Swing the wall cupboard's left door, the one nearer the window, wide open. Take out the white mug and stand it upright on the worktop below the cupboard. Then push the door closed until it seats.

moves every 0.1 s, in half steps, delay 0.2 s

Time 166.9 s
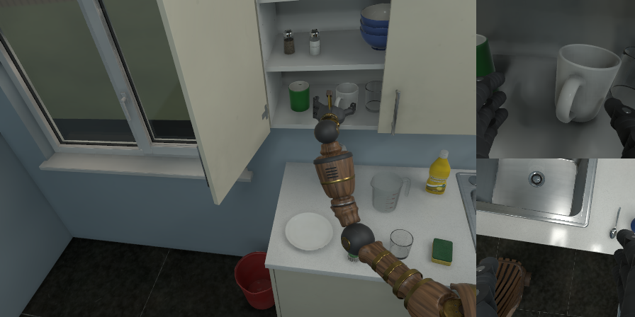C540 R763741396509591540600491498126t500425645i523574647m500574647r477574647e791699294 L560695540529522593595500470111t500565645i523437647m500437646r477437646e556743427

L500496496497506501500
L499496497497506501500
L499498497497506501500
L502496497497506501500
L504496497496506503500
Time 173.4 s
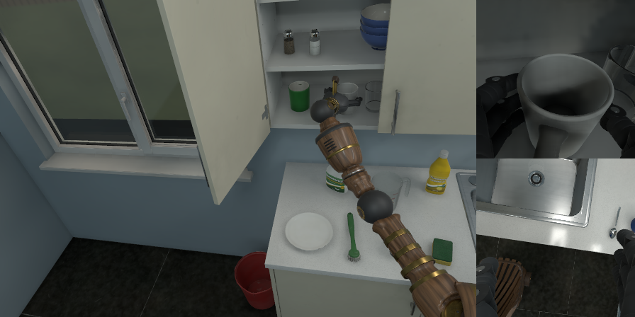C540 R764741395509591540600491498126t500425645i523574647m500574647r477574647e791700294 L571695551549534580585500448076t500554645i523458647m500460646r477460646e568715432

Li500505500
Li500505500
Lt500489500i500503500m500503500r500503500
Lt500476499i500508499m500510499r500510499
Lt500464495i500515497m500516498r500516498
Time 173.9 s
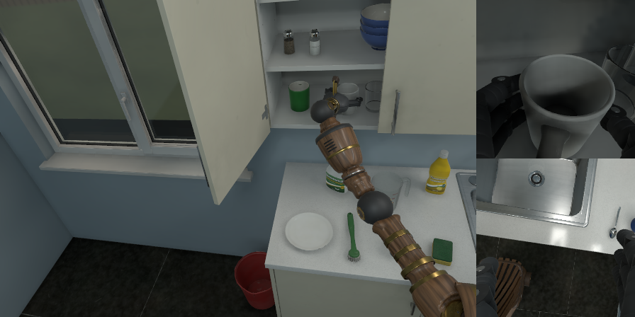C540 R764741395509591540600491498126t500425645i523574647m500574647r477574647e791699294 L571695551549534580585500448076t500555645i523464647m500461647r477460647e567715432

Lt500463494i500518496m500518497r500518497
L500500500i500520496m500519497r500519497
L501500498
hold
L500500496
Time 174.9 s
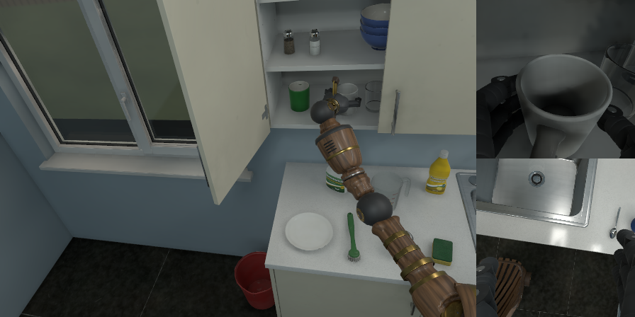C540 R763741395509591540600491498126t500425645i523574647m500574647r477574647e792700294 L571695550549534580585500448070t500550645i523463647m500461647r477461646e567717432

L503498499
L501500498
L498500499500500500500
L495500497
hold
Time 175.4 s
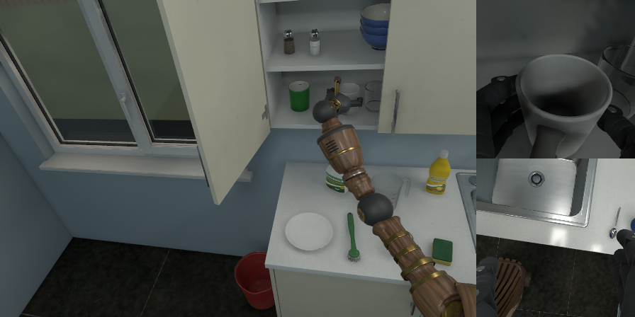C540 R764741396509591540600491498126t500425645i523574647m500574647r477574647e791700294 L573695550549534580585500448070t500550645i523463647m500461647r477461647e568718433

L496494495
L495488493
L493482492
L491480491
L493484492
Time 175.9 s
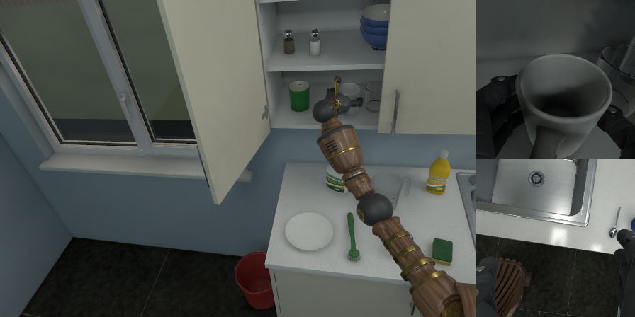C540 R764741395509591540600491498126t500425645i523574647m500574647r477574647e791699293 L573694549549534580585500448070t500550645i523463647m500461647r477461647e568718433

hold
hold
L504496497
hold
L503498499
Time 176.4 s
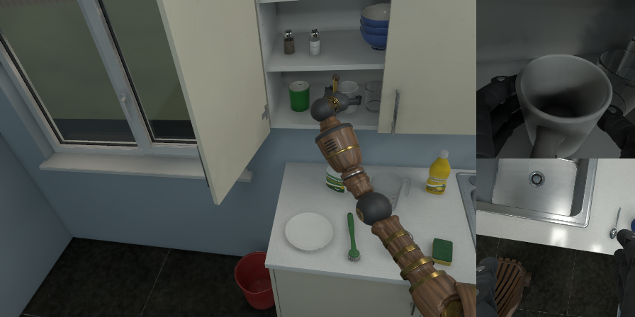C540 R763741396509591540600491498126t500425645i523574647m500574647r477574647e790698294 L571692548549534580585500448070t500550645i523463647m500461647r477461647e567716432

hold
hold
hold
L498494495
R500498496 L501492494
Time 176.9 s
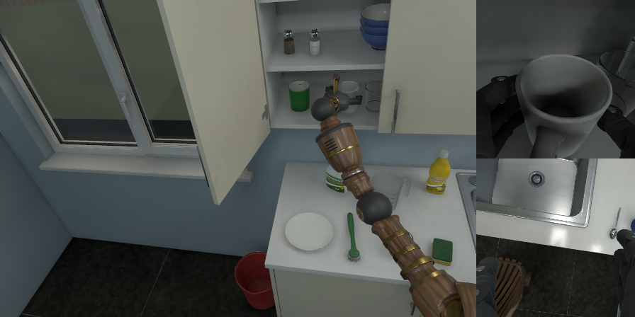C540 R763741396509591540600491498126t500425645i523574647m500574647r477574647e791699294 L571692549549534580585500448070t500550645i523463647m500461647r477461647e567716432

L506494497
R503500499
L502500501
hold
L497496494
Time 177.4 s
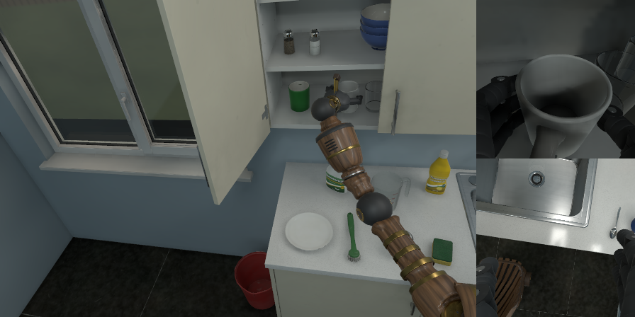C540 R763741396509591540600491498126t500425645i523574647m500574647r477574647e791700294 L572691548549534580585500448070t500550645i523463647m500461647r477461647e567716432

L486492483
R499500497 L472490473500498500500
R497498496 L457484458500496500500
L446482449500496500500
L433482447500494500500
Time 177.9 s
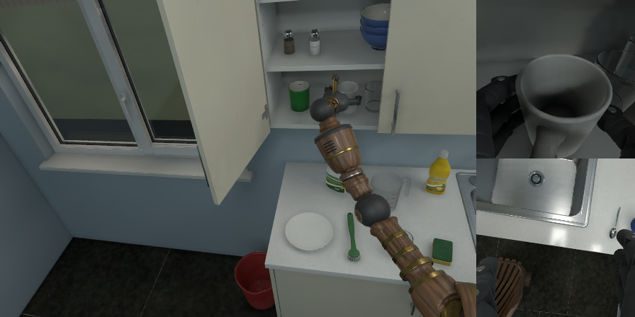C540 R764741396509591540600491497126t500425645i523574647m500574647r477574647e791700294 L569691546549534580585500448070t500550645i523463647m500461647r477461647e565719432

L424484446500490500500
L424488444500490500500
L427492439500490500500
R502500497 L431498431500492500500
L435504427500496500500
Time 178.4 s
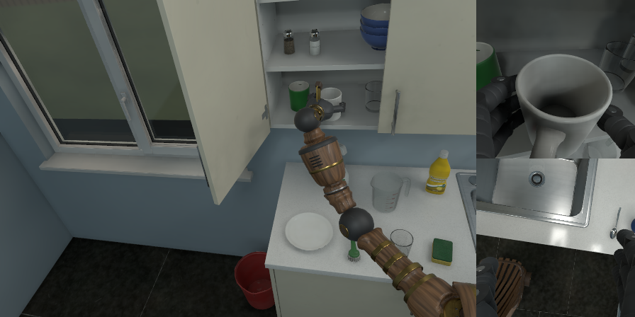C540 R763741396509591540600491498126t500425645i523574647m500574647r477574647e790697293 L551687532542534584589500455070t500549645i523463647m500461647r477461647e552727427

L442512431500498500500
L447518438498498499500
L455526454498496499500
L463536472500496500500
L467552493500496500500
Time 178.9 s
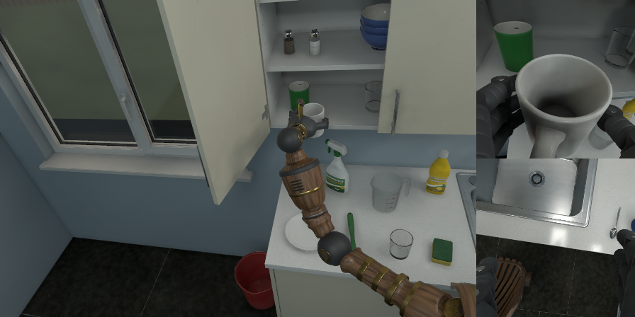C540 R763741396509591540600491498126t500425645i523574647m500574647r477574647e791699294 L533690514538534586592500460070t500549645i523463647m500461647r477461647e534736413

L469568510500494500500
L472582526500494500500
L476592535500494500500
L482596540500492500500
L488594542500492500500
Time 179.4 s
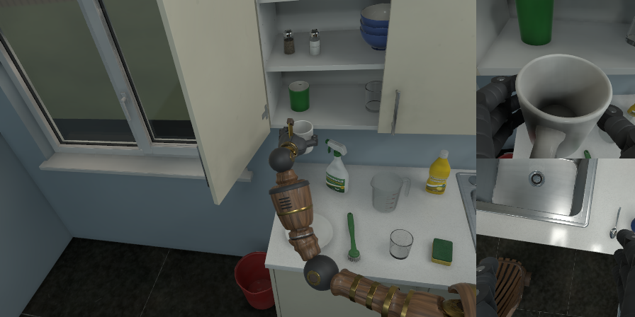C540 R763741396509591540600491498126t500425645i523574647m500574647r477574647e791699294 L524706513533534588594500465070t500549645i523463647m500461647r477461647e523742400

L493594542500492500500
L494594543499492502500
L496596544499490502500
L499596543500490500500
L503594540500490500500
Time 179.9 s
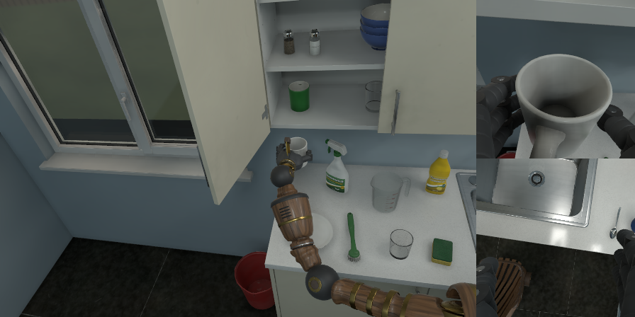C540 R763741396509591540600491498126t500425645i523574647m500574647r477574647e791699294 L520733525527534590596500471070t500549645i523463647m500461647r477461647e525752399

L502594538500490500500
L504594534500490500500
L507596536500490500500
L509600537500488500500
L509600533500488500500
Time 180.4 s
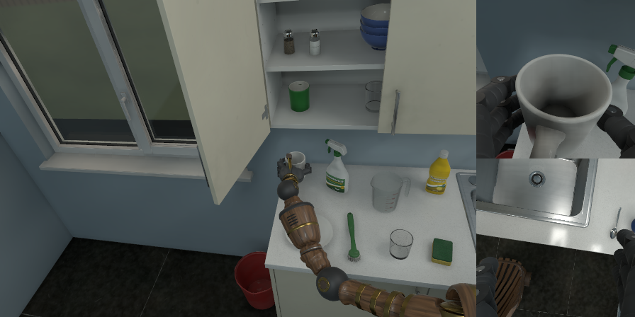C540 R763741395509591540600491498126t500425645i523574647m500574647r477574647e791700294 L520761536518534592598500481070t500549645i523463647m500461647r477461647e533763403

L507598525500488500500
L505594519500488500500
L505588512500488500500
L503580506500488500500
L499568502500490500500
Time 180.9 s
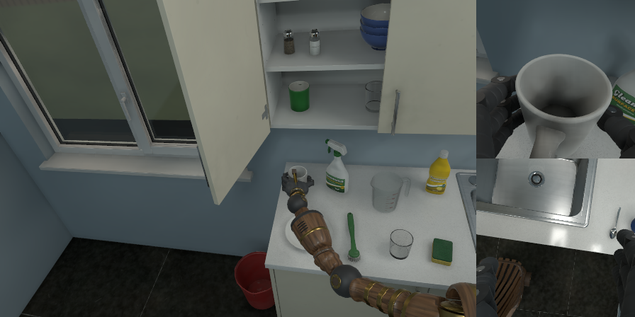C540 R763741396509591540600491498126t500425645i523574647m500574647r477574647e791700294 L522789545508534594600500491070t500549645i523463647m500461647r477461647e545771410

L500556500500490500500
L501544498499492502500
L501536498497494501500
L500528500500494500500
L500524500500494500500
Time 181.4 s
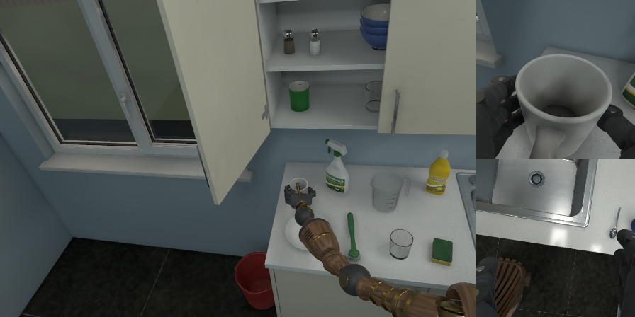C540 R763741396509591540600491498126t500425645i523574647m500574647r477574647e791700294 L522809547499534594600500501070t500549645i523463647m500461647r477461647e552775412

L498514499
hold
R498498499 L502506497
hold
L498506499
